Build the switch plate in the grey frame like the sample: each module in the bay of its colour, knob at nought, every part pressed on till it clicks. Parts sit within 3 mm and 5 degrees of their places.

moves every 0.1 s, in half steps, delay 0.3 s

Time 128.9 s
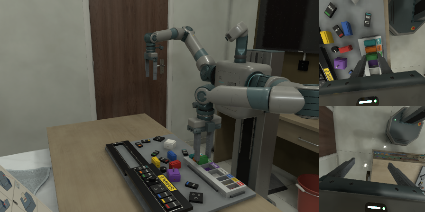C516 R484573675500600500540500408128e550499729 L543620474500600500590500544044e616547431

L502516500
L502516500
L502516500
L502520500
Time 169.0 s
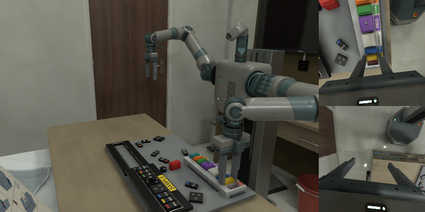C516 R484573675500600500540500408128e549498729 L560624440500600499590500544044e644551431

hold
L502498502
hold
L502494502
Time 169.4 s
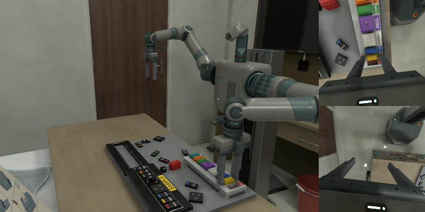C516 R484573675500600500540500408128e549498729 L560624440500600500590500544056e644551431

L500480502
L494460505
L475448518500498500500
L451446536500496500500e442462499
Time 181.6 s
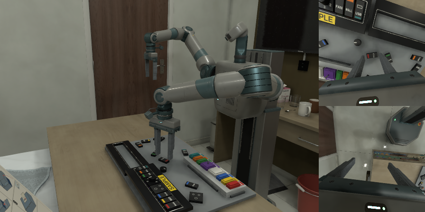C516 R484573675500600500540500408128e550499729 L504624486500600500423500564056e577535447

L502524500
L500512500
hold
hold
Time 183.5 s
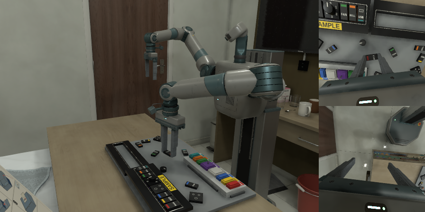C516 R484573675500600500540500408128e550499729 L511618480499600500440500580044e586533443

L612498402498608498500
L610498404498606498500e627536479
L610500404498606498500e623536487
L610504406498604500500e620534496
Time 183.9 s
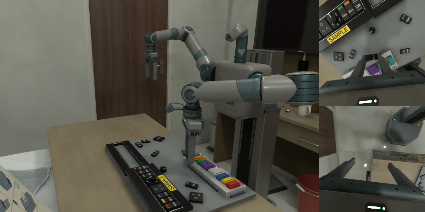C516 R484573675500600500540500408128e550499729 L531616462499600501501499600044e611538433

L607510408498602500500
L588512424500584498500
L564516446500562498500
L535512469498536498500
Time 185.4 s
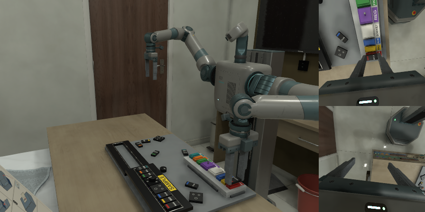C516 R484573675500600500540500408128e550499729 L563619433500600500590500544044e648551431

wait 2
L500500502
L500504502
L500508502
L502510500
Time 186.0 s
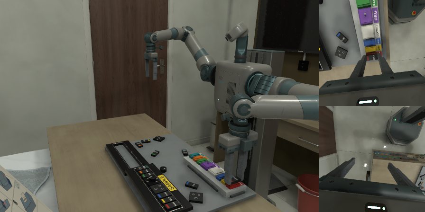C516 R484573675500600500540500408128e550499729 L563619434500600500590500544044e648551431

L502510500
L502512500
L502512502
L502516502
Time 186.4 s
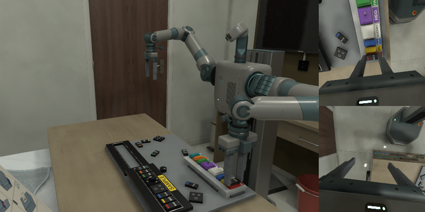C516 R484573675500600500540500408128e550499729 L563621434500600500590500544044e648551431

L502522502
L502524500
hold
hold
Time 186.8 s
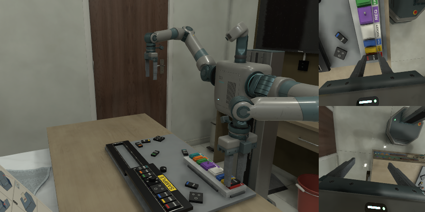C516 R484573675500600500540500408128e550499729 L563621434500600499590500544044e648551431

hold
L504512500
L504500500
L502498500
L502498500502500502512
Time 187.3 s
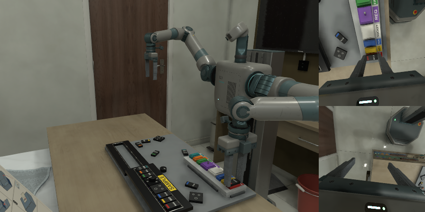C516 R484573675500600500540500408128e549499729 L563622434500600499590500544044e647551431

hold
L502498502
hold
L502496502
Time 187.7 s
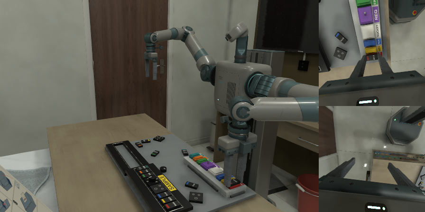C516 R484573675500600500540500408128e550499729 L563621434500600500590500544053e648552431

L500488502
L496478502500504500500
L476472506500520500500
L453470510500538500500
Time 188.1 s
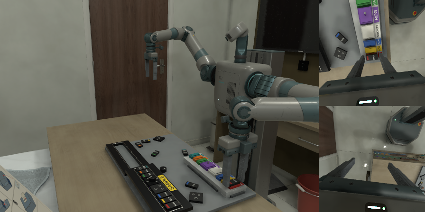C516 R484573675500600500540500408128e550499729 L563621434500600501590500544056e648552431

L421478517498562500500e417460495
L396488523498580500500
L382496526498592500500
L380502526500594500500
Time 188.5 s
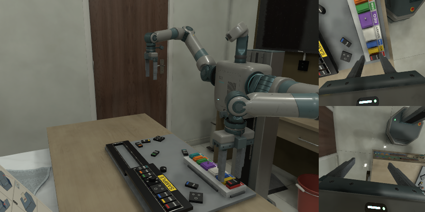C516 R484573675500600500540500408128e550499729 L557617435500600501595500530056e644550431

L398512523500580502500
L423522517500562502500
L455532510500538502500
L480536506
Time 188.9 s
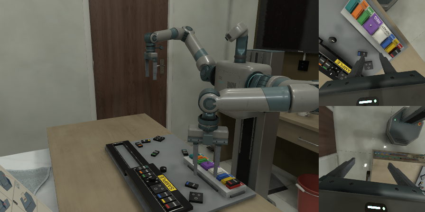C516 R484573675500600500540500408128e550499729 L536616439501600500597499476056e623543431

L496530502
L502518500
L502508500
hold
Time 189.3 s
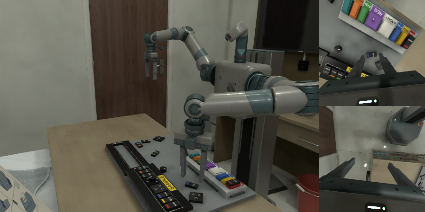C516 R484573675500600500540500408128e550499729 L528622441501600500589499455056e612544432

hold
hold
L502512500
L502526502e496504500
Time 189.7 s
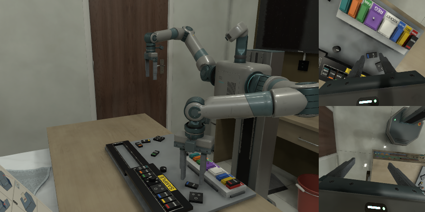C516 R484573675500600500540500408128e550499729 L528624441501600500589500455056e612545432

L502530502
L502522502
L502512500
hold
L502500500
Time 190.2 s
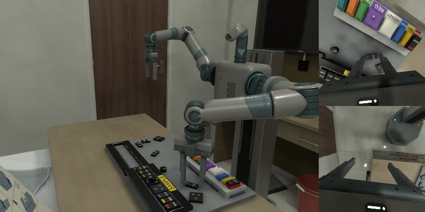C516 R484573675500600500540500408128e550499729 L528628441501600500589500455056e612546432

L500498500500502502475
hold
hold
L502498502
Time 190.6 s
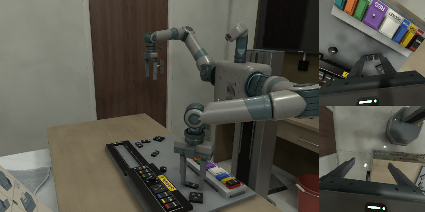C516 R484573675500600500540500408128e550499729 L528630441501600500589500455056e612547432

hold
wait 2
L502480500500498500500
L506460501498494500500
L522436504498480500500
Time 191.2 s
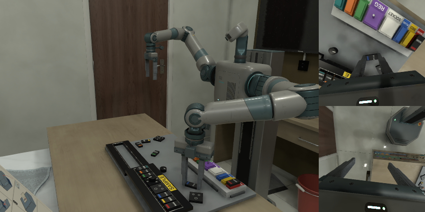C516 R484573675500600500540500408128e550499729 L528629441500600500589500454044e612547432

L543428508500462498500
L569440510502438498500
L590462514502420498500e582496493
L602482515502408500500e594508494
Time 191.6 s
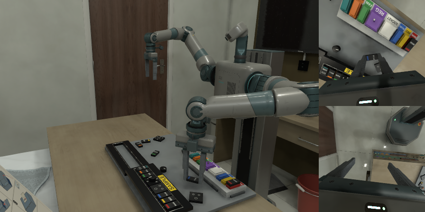C516 R484573675500600500540500408128e550499729 L530622441500600499592500461044e614545432

L602494517500406500500e594510498
L588504516502420498500
L569510512502438498500
L541514507502462498500
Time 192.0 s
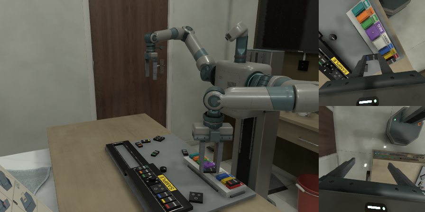C516 R484573675500600500540500408128e550499729 L546616443499600500600501509044e628544431

L520516504
L506514501500494500500
L502508502
hold
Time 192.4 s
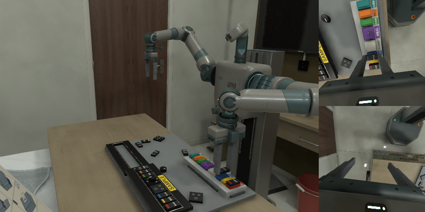C516 R484573675500600500540500408128e550499729 L557618445500600500590500543044e640547431

hold
hold
L502502502
L502504502
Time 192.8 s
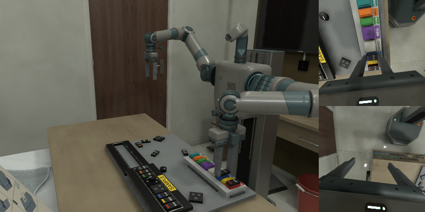C516 R484573675500600500540500408128e550499729 L557619446500600500589500545044e641548431

L502508502
L502510500
L502512500
L502512500
L500512502
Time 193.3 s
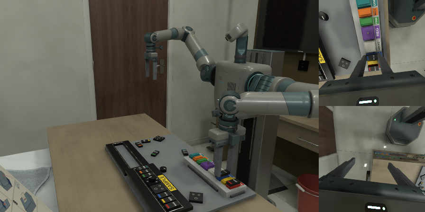C516 R484573675500600500540500408128e550499729 L557620446500600500590500545044e641548431

L500518502
L502522500
L502524500
L502524500
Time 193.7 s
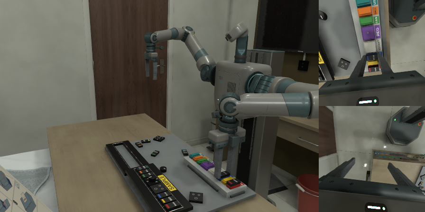C516 R484573675500600500540500408128e550499729 L557621446500600500589500545044e641548431

hold
hold
L502512500
L502502500
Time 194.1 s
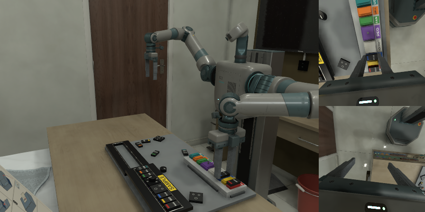C516 R484573675500600500540500408128e549499729 L557622446500600499589500545044e640549430

L502498500
L502498500500500500512
hold
hold
hold
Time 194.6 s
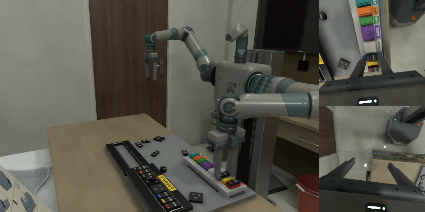C516 R484573675500600500540500408128e550499729 L557622446500600500590500545044e640549431

hold
L500488500
L496478498500496500500
L483470485500482500500
L463470471500464500500
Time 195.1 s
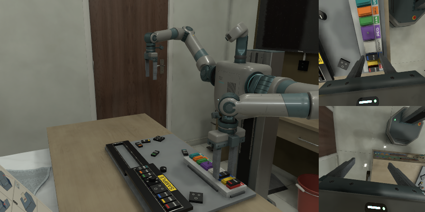C516 R484573675500600500540500408128e550499729 L557622446500600500590500545056e640549431

L437478449500438500500e442476499
L418490433500420500500e420474501
L407498424500408500500e406474504
L407502424500408500500e408478508
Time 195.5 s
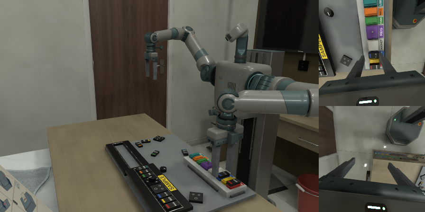C516 R484573675500600500540500408128e550499729 L554617443500600500585500553056e638547430

L420510435498420502500
L437522449498438502500
L463532469498462502500
L485538485498480500500
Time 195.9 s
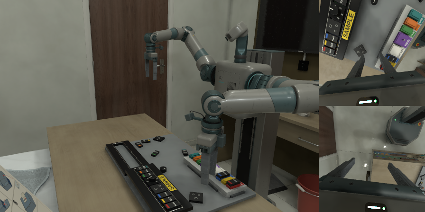C516 R484573675500600500540500408128e550499729 L538616431501600501546498589056e623542431

L498530496
L502520500
hold
hold
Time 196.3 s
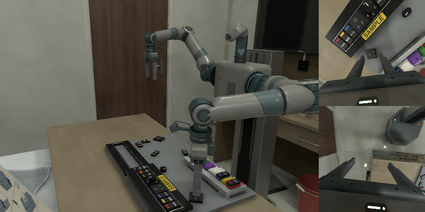C516 R484573675500600500540500408128e550499729 L530621424501600501519499598056e614543432

hold
L502512500
L500526502
L500530502
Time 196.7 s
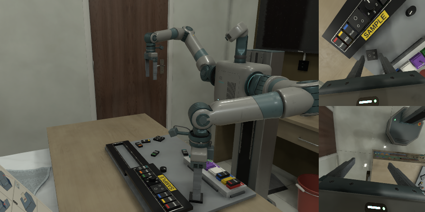C516 R484573675500600500540500408128e550499729 L530624424501600500518500598056e614544432

L500524502
L502512500
L502504500500500502500
L502500500
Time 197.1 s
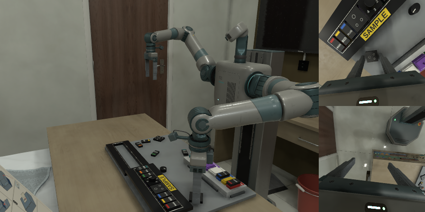C516 R484573675500600500540500408128e550499729 L530628424501600500518500598056e613546432

L502498502500500502475
hold
hold
hold
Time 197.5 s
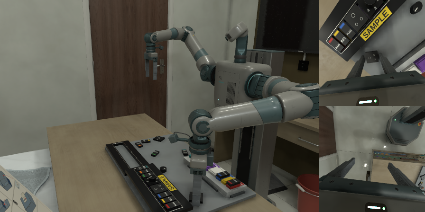C516 R484573675500600500540500408128e550499729 L530630424500600500518500598054e613546432

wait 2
L502480502500502500500
L505460506498506500500
L518436523498520500500
L534428543500536498500
L556440571500560498500e552480498
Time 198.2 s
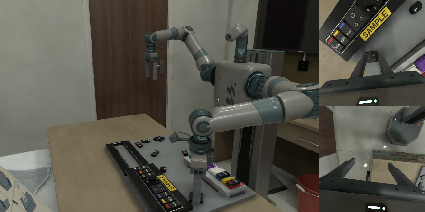C516 R484573675500600500540500408128e550499729 L530629424500600500518500598044e614546431

L572460592500580500500e564490496
L581482605502592500500e568502496
L584494607502594498500e562510497
L572504592502580498500
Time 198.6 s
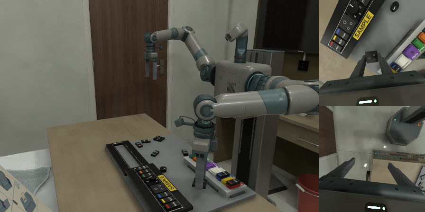C516 R484573675500600500540500408128e550499729 L535618430500600499538501593044e620543431

L557510573502562498500
L534516545502538498500
L518518523
L507514507502506500500
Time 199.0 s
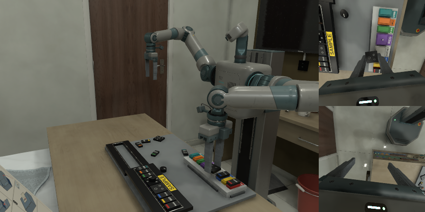C516 R484573675500600500540500408128e550499729 L549616448499600499581501559044e632544431

L502510502
hold
L502500500
hold
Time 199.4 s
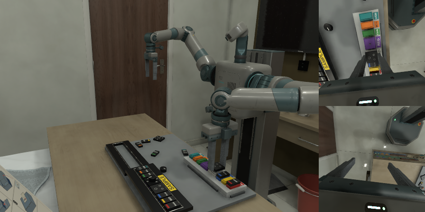C516 R484573675500600500540500408128e550499729 L553619454500600500590500545044e634546430

hold
L502500500
L500504502
L500508502
L502510502
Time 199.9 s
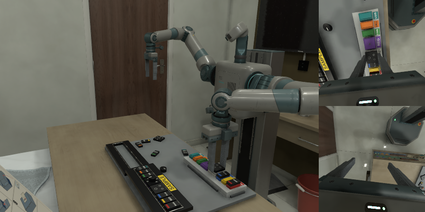C516 R484573675500600500540500408128e550499729 L553619454500600500590500544044e635546430

L502512500
L502512500
L502512500
L502516500
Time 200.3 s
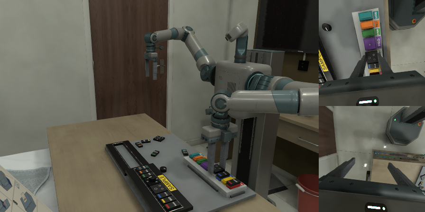C516 R484573675500600500540500408128e550499729 L553621454500600500590500544044e634546430

L502522500
L502524500
L502524500
hold
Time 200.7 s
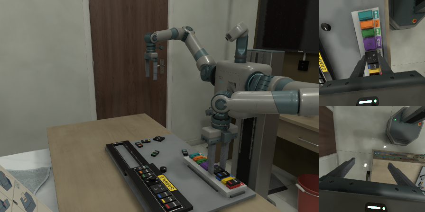C516 R484573675500600500540500408128e550499729 L553622454500600500590500544044e634547430

hold
L502512500
L502502500
L502498500
L502498500500500500512
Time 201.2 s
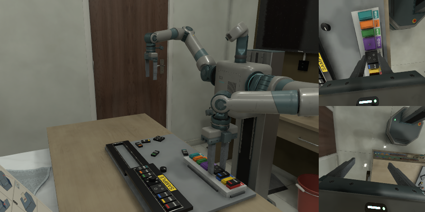C516 R484573675500600500540500408128e549499729 L553622454500600500590500544044e634547430

hold
hold
hold
L502496502
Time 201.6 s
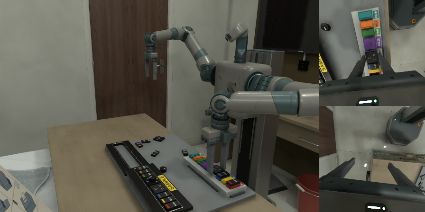C516 R484573675500600500540500408128e550499729 L553622454501600500590499544056e634547430

L500484502
L499468506500498502500
L486458525500494502500e478472504
L472458549500492500500
L453470580500486500500
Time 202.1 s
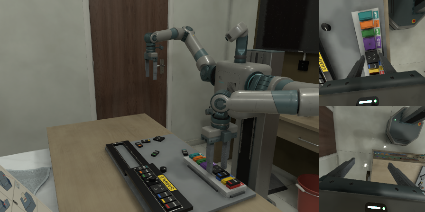C516 R484573675500600500540500408128e550499729 L553620454500600500590500544056e634547430

L437484606500482500500
L428494623500478500500
L427498629500478500500e364458530
L425498629500476500500e359458540
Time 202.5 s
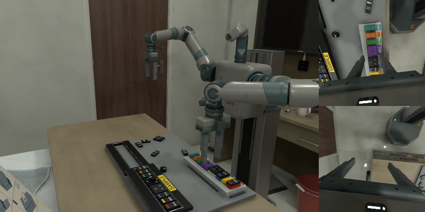C516 R484573675500600500540500408128e550499729 L547614464500600500587500550056e627541431

L427500627502476500500e360462550
L425500627502476500500
L425500629502478502500
L425498627500478502500
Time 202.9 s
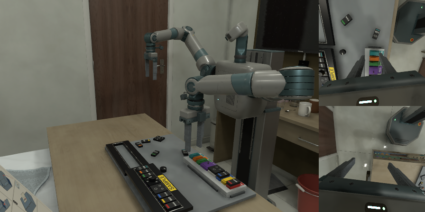C516 R484573675500600500540500408128e550499729 L533613486500600499578500562056e604534436

L425498627502478502500e375478585
L427498627502476502500e381482591
L427500627502476502500e388488596
L428514623500478502500e392502600
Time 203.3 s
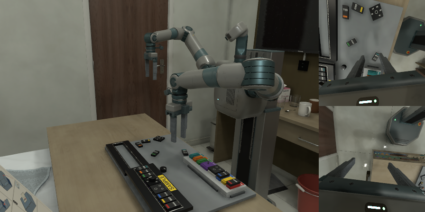C516 R484573675500600500540500408128e550499729 L519614509501600499569500573056e579529447

L432530614500480502500e402512597
L448544591502484502500
L465548561502488502500
L482540530
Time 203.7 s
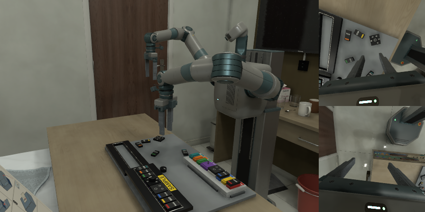C516 R484573675500600500540500408128e550499729 L505615532501600499558500582056e558526465

L493524511
L500510502
hold
hold
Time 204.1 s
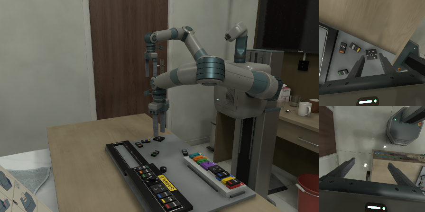C516 R484573675500600500540500408128e550499729 L499623543500600500552500586056e546531476

L502498498500500500500
hold
hold
hold
